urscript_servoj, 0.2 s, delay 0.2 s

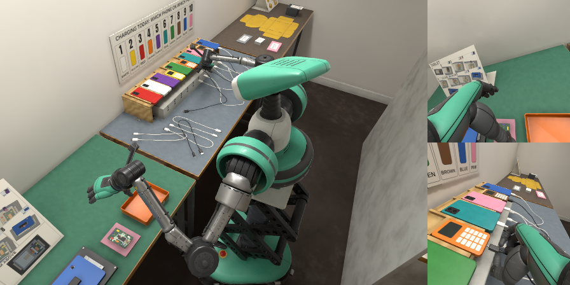R joints 92 61 -92 65 48 -68 115, 639 -570 109, 42 0 -91, 0 -100 0, 9, tips 17 30 106, 18 65 108, 7 44 74, -10 39 64, -22 40 58. L joints 6 54 33 124 53 -96 36, 436 428 203, 7 -16 -98, -91 -42 0, 96, tips 15 12 123, 21 -106 124, 4 -106 125, -13 -107 122, -28 -104 102. Torso joints 227. Base. Camera -66 763 1014, 27 -64 -72, -89 -45 6
servoj([1.6052, 1.0616, -1.5999, 1.1404, 0.8298, -1.1814, 1.9987]) # right
rq_move(230) # right
set_thumb([0.017, 0.030, 0.106]) # right
set_index([0.018, 0.065, 0.108]) # right
set_middle([0.007, 0.044, 0.074]) # right
set_ring([-0.010, 0.039, 0.064]) # right
set_little([-0.022, 0.040, 0.058]) # right
servoj([0.0986, 0.9393, 0.5723, 2.1695, 0.9320, -1.6776, 0.6351]) # left
rq_move(0) # left
set_thumb([0.015, 0.012, 0.123]) # left
set_index([0.021, -0.106, 0.124]) # left
set_middle([0.004, -0.106, 0.125]) # left
set_ring([-0.013, -0.107, 0.122]) # left
set_little([-0.028, -0.104, 0.102]) # left
set_torso([0.227])
set_base([0.000, 0.000, 0.0000])

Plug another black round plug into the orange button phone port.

servoj([1.6052, 1.0610, -1.5997, 1.1398, 0.8303, -1.1822, 1.9986]) # right
rq_move(249) # right
set_thumb([0.017, 0.035, 0.107]) # right
set_index([0.018, 0.060, 0.108]) # right
set_middle([0.007, 0.044, 0.073]) # right
set_ring([-0.010, 0.040, 0.065]) # right
set_little([-0.022, 0.039, 0.059]) # right
